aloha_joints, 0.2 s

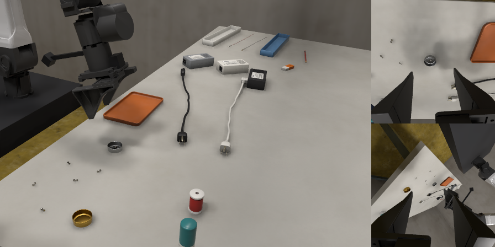R joints 5 -3 120 58 37 -33, 280 -158 167, -2 80 -59, -64 44 63, 75. L joints 7 -5 127 41 93 14, 327 268 98, 30 2 -95, -13 99 -2, 75. Camera 767 -354 483, -29 82 -49, 93 37 7
[0.113, -0.083, 2.211, 0.713, 1.621, 0.241, 1.00, 0.089, -0.049, 2.099, 1.009, 0.639, -0.578, 1.00]

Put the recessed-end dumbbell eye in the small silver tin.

done
